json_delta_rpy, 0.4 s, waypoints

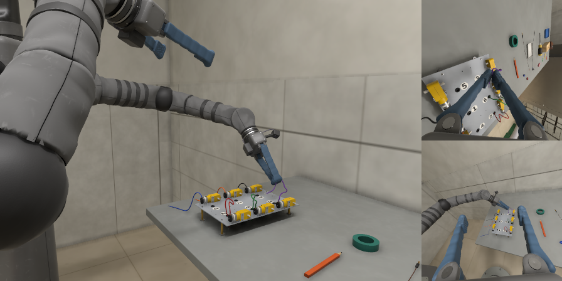R 424 -82 478, 56 75 -35, 75 -64 -17, 124. L 711 169 115, 36 -58 -73, -2 -79 61, 1. Camera 441 -742 402, 6 98 -17, 100 -7 0

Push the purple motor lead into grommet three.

{"right": {"position": {"x": 6.2, "y": 3.3, "z": -10.8}, "rotation": {"roll": -0.7, "pitch": 0.5, "yaw": -0.8}, "grip": 0.68}, "left": {"position": {"x": -0.3, "y": -4.4, "z": 4.9}, "rotation": {"roll": -0.7, "pitch": 0.1, "yaw": 0.3}, "grip": 0.00}}
